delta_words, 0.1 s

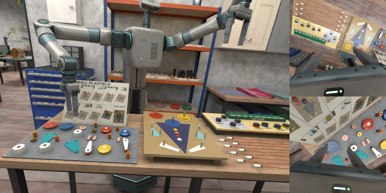R -377 347 736, 1 100 0, 71 0 -70, 82. L 481 -81 838, 0 100 0, -87 0 -49, 128. Base. Camera 452, 2 30 95, 100 -7 0

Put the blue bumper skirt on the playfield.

R left 37 down 31 near 2 cw 1 L right 0 B500500500
